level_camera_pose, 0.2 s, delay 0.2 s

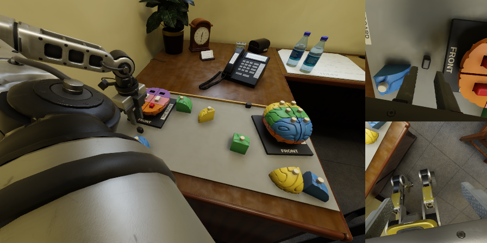R 307 129 -64, 0 100 0, 58 0 -81, 110. L -170 397 413, 0 100 0, 44 0 90, 28. Base. Head 54 45. Camera 1232, 0 71 71, 100 0 0
R577532234500600500558500419110 L458599353500600500544500590028 B500500500 E500500

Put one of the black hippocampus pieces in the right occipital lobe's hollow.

L458605353500600500543500590028
